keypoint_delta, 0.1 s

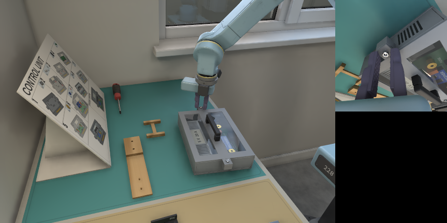R 125 426 661, 0 100 -1, 94 0 -34, 16. Base. Camera 495, 0 57 82, 100 -1 0

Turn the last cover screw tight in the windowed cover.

R500500503498500483502500516 B500500500
